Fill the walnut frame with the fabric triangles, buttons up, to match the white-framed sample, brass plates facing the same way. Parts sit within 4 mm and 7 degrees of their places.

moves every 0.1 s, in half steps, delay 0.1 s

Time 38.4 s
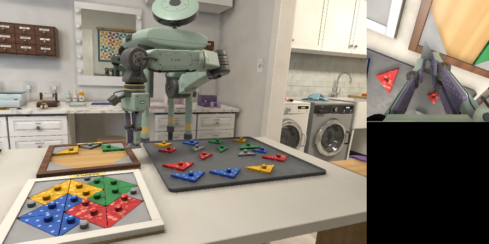C511 R460552441501600501430500571013e532489498

R383504497498470500500
R385504497500470502500
R385506499498470502500
R385506499498470500500
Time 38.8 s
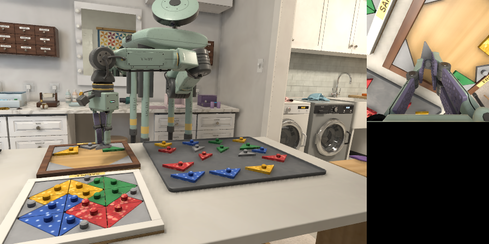C511 R434553440500600501415500552013e508490490

R381508499498468500500
R385510497500468500500
R397514498498470502500
R413518498498472502500
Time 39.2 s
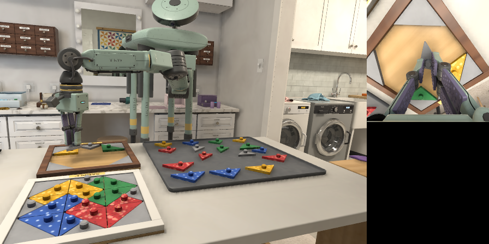C511 R413555439501600501406500534013e491492488

R436520498498474500500
R464516497498482500500
R484510500
hold
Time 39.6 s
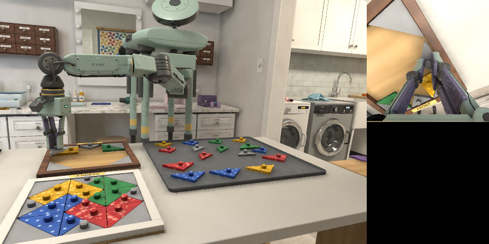C511 R401559439500600500402500519013e476496489

hold
hold
R500512500502496500500
R502524500500492500500
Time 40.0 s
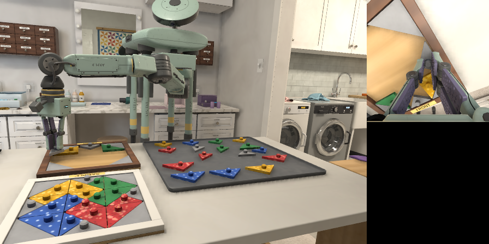C511 R401559439500600500402500519013e476496489

R502528500500494500500
R500522500
R498516500
R498510498
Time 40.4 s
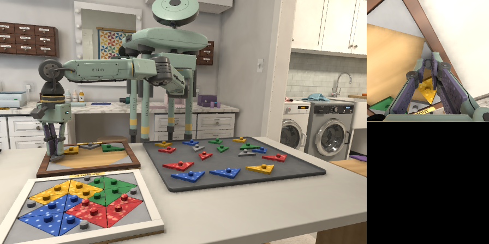C511 R401564439500600500401500515013e477499488

R498506498
R498504500
hold
hold
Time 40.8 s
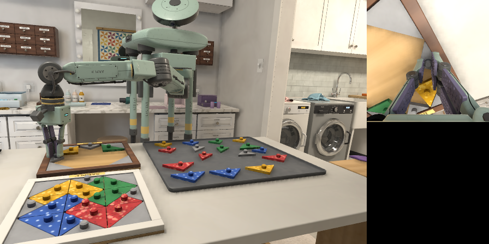C511 R400565439500600500401500515013e476500488

R500500500500500500513
hold
hold
hold
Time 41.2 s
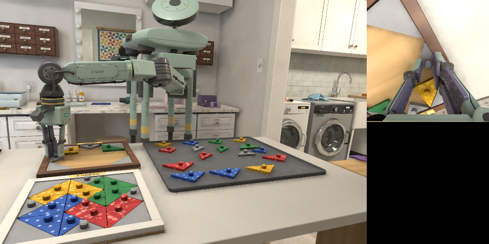C511 R400565439500600500401500515026e476500488

R500498500
R500488500
R504476500500502500500
R526466496500516500500
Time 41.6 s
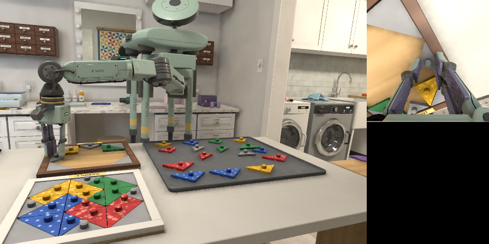C511 R400564439500600500401500516026e476499488

R554464493500530500500
R585470488500540500500
R601478488500540500500
R611484486502540500500
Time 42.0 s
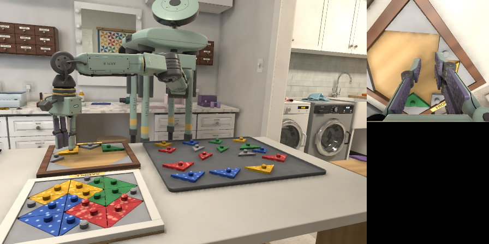C511 R413557438500600499407500536026e486495488

R611488486502540500500
R609490486502540500500
R611492486500540500500
R611494486500540500500
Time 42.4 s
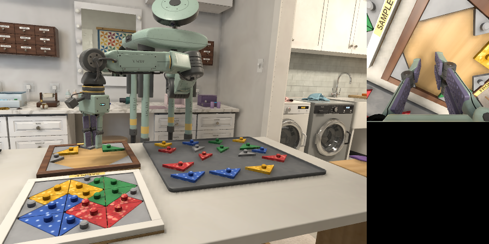C511 R436554435499600500421500562026e506492489

R609496488502540498500
R611496488502540498500
R611498486500540498500
R611498486500540500500
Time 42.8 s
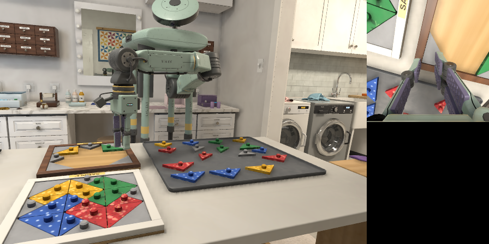C511 R459554432500600500442500582026e523492493

R609500486502540500500
R609500486502540500500
R613502485500540498500
R611502486500540498500
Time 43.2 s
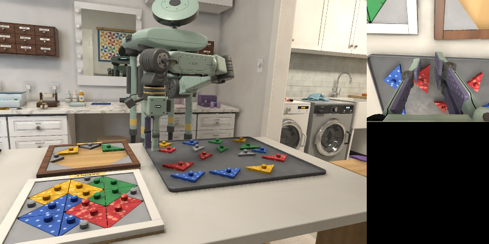C511 R482553429499600500468500595026e537494499

R611504486500540500500
R609504486500540500500
R611506488500540500500
R613508485500542498500
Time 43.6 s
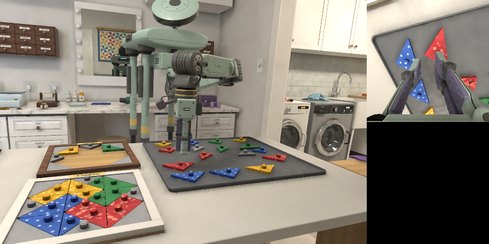C511 R505554426500600500496500600026e548497505

R611512486500540498500
R605514486500540500500
R595516489500540500500
R571520491500538498500
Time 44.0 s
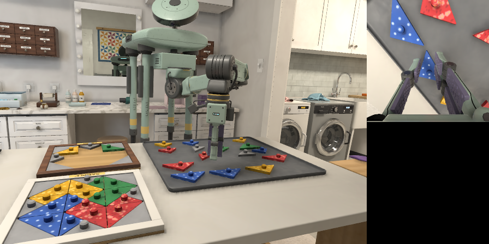C511 R528557424499600500524500597026e554500509

R550522493500532498500
R526516496500520500500
hold
hold
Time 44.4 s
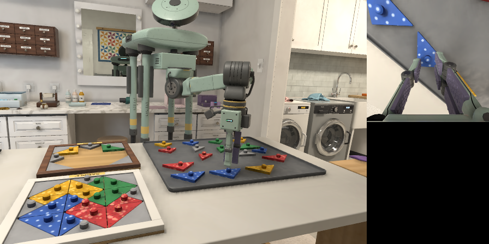C511 R537560422499600500542500591026e556503511

hold
hold
R500516500
R498530498
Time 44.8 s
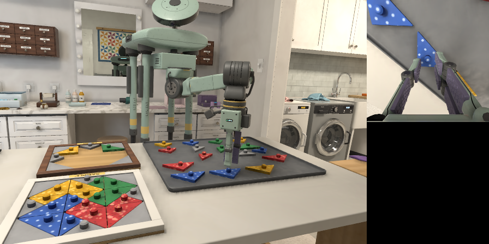C511 R537560422500600500542500591026e556503511

R498530498
R498518500
hold
R502502500
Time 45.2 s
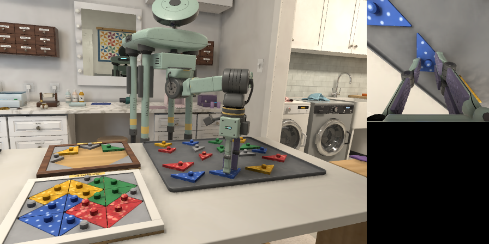C511 R536565422500600500542500591026e557506510

hold
hold
R498500500500500500474
hold
R500500500
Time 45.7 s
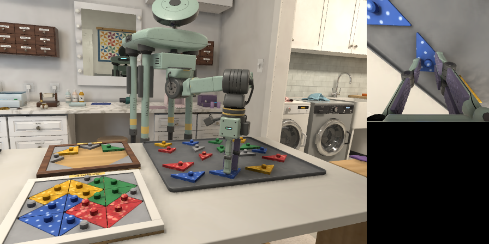C511 R536565422500600500542500591026e557506510

hold
hold
hold
hold
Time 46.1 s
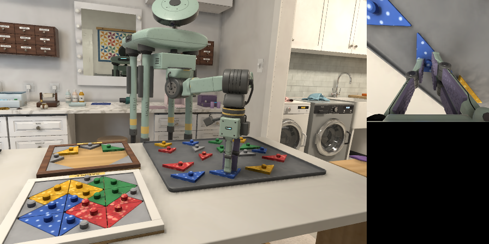C511 R536565422500600500542500591013e557506510

hold
R500496500
R500482500
R498466500500498500500
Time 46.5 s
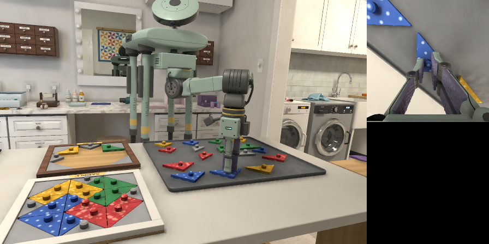C511 R536565422500600500542500591013e556505510

R484462501500484500500
R468466503500468500500
R448474503500460498500
R434478502500460500500
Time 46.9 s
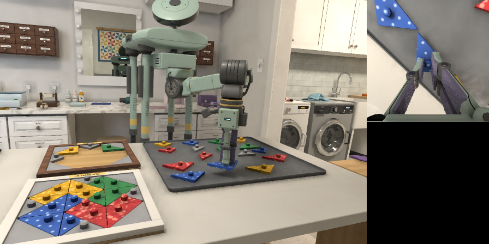C511 R532558423500600500528500596013e555501510

R428484503500460500500
R426488505500460500500
R424490505500460500500
R424492503500460502500
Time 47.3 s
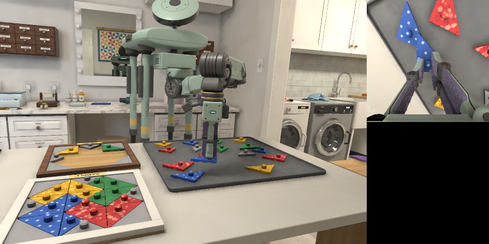C511 R517555423500600500500500600013e550498507

R426492503500458502500
R428494505500458500500
R424494505500458500500
R426496505500460500500
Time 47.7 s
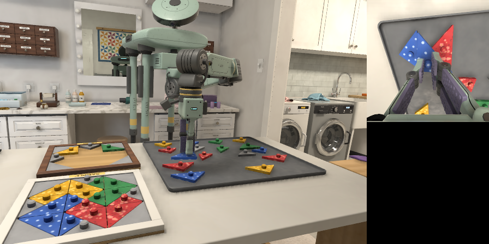C511 R504553424500600500474500597013e546496504

R426496505500460502500
R424496503500460502500
R424496503500458500500
R424498503500458500500
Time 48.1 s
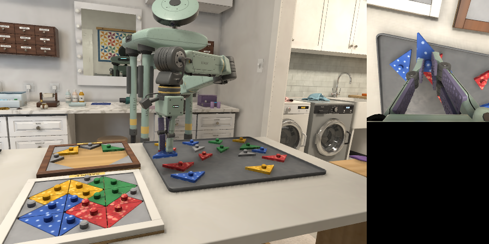C511 R488552425500600500448500585013e539494500

R426500505500460500500
R426500505500460500500
R424500505500458500500
R426498503498458500500
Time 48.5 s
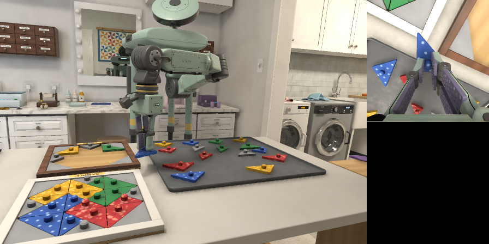C511 R473552426500600500425500566013e530493496

R426500503498460500500
R426502505500460500500
R426502505500460502500
R424502503500460502500
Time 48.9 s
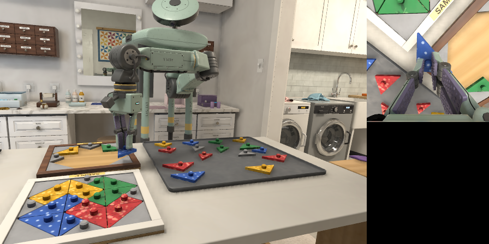C511 R455552427500600500407500538013e517492491

R426504503500460500500
R424506505500460500500
R426504505498460500500
R428506505498460500500
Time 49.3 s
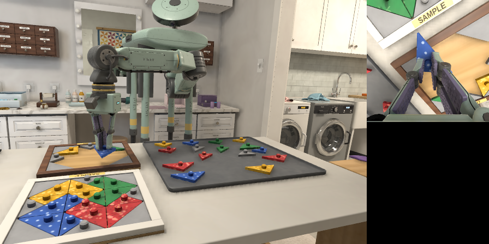C511 R440553427500600500401500510013e504492489

R426508503500458500500
R428510503500460500500
R432512504500460500500
R438514504498460500500
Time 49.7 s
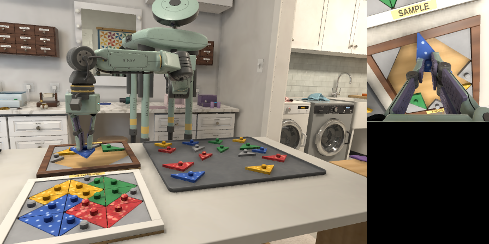C511 R427554428500600500401500484013e494494488

R454518502498464502500
R468520501498470502500
R488514499500482500500
R494504501
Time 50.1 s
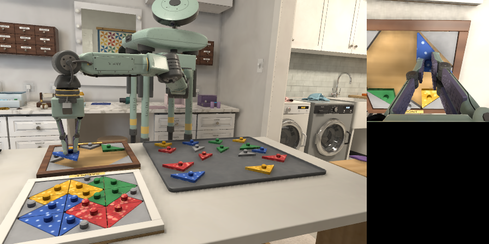C511 R417558428500600500409500460013e485496488

hold
hold
R502512500500498500500
R502526500
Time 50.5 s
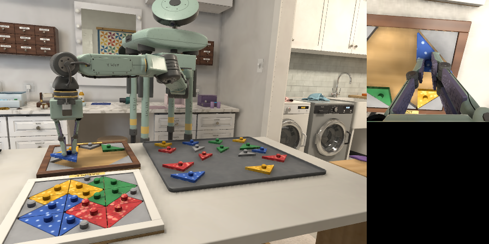C511 R416559429500600500410500457013e484496488

R502530500
R500522500
R500514498
R500510496
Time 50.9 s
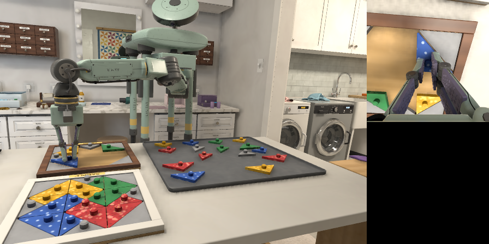C511 R416563429500600500410500456013e485498487

R500508498
hold
R500502500
hold
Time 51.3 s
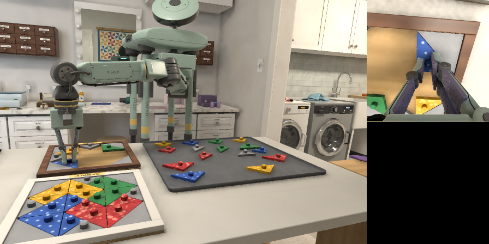C511 R416565428500600500410500456013e484499487

hold
R500500500500500500513
hold
hold
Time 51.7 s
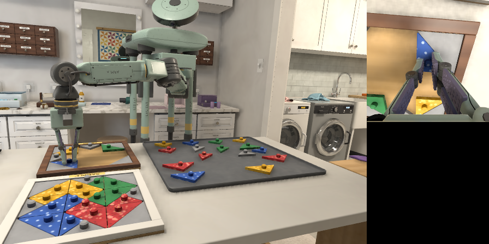C511 R416565428500600500410500456020e484499487

hold
R500498500
R500488500
R504474502
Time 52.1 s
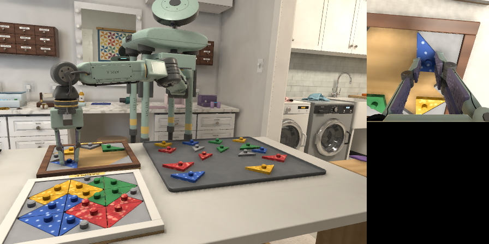C511 R416564428500600500410500456026e484499487

R525466508500508500500e529470505
R554466515500516500500
R582472522500520500500
R601478529500520500500
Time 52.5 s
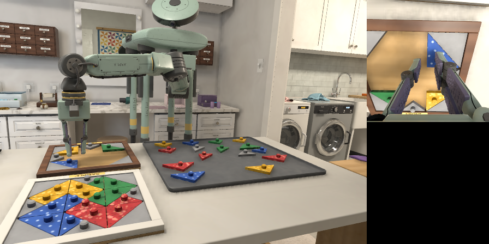C511 R423558430500600499407500462026e490494488

R610484534502520500500
R610488534502520500500e615488523
R609490532502520500500e613506526
R611492532502520500500
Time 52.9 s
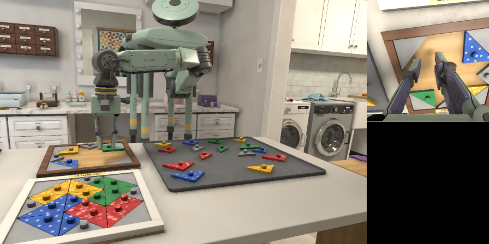C511 R448555438500600499403500478026e520489493

R612494534502520500500
R609494532502520500500
R609496532502520500500
R609498532502520500500
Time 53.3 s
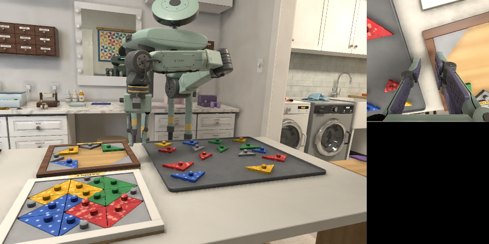C511 R468554444500600499401499490026e536488500

R612498534502520498500
R609498532502520498500
R609500532502520500500
R611500532500520500500
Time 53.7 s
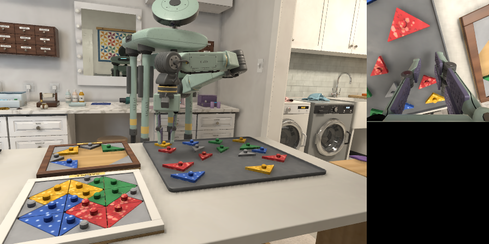C511 R491553450500600500400500504026e553487513

R611502532500520500500
R607502532502520500500
R609504532502520500500
R609504532502520498500
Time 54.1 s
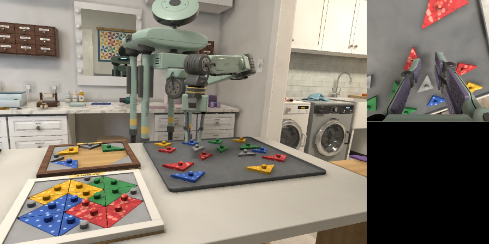C511 R513554457499600500402499519026e566489528

R612504534500520498500
R607506532500518500500
R609508532500518500500
R609510530502520498500
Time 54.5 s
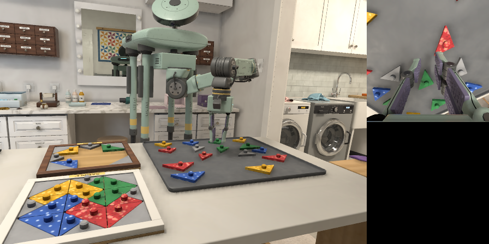C511 R536555464499600499405500533026e575492544

R601512529502520498500
R591516528500520500500
R570520522500518500500
R547522514500514498500
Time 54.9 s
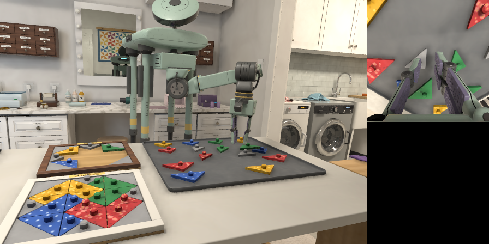C511 R558558471499600500412499547026e581497559

R525516506500510498500
hold
hold
hold
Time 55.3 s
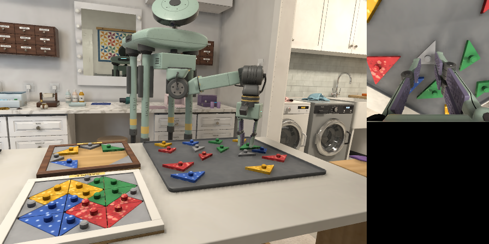C511 R561560472500600500414500551026e581498560

hold
R500516500
R502528498
R502530498
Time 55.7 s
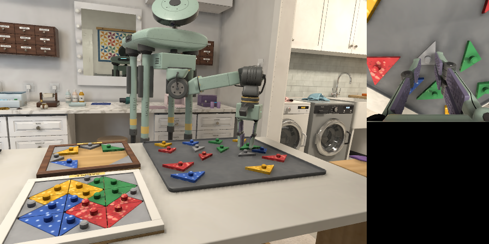C511 R561562471500600500414500551026e581499560

R500516498
R498506500
R500502500
hold
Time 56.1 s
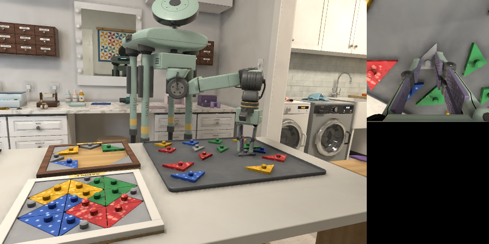C511 R561565471500600500414500551026e582501559

hold
R500500500500500500474
hold
hold
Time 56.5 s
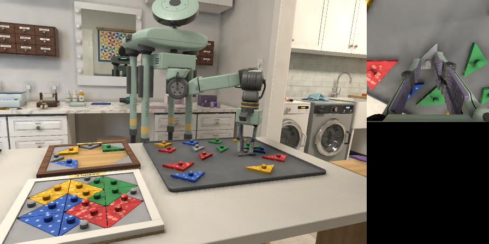C511 R561565471500600500414500551023e582501559

hold
hold
hold
R500496500
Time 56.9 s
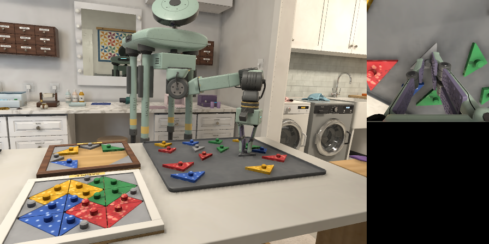C511 R561565471500600500414500551013e582501559

R500482500
R496466498
R475460492500498500500
R450462483
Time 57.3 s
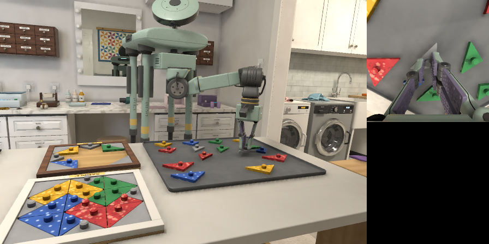C511 R561561471500600499414500551013e581499559

R423470473502496500500
R404476465
R398484463500496500500e478492434
R394486462
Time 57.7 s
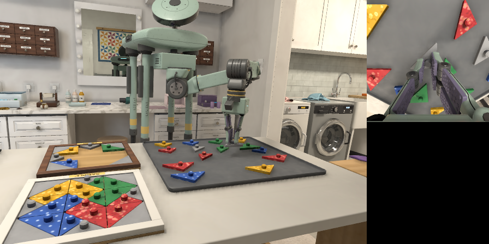C511 R544555465500600500413500549013e578494551

R398490463
R394492462500498502500
R396494464500496502500
R396494464498496500500
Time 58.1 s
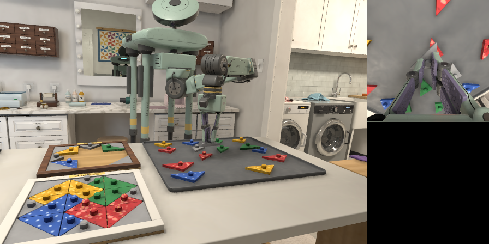C511 R523553457500600501412500547013e572493535

R396496464498496500500
R396498462
R396498462500498500500
R394498462500496500500
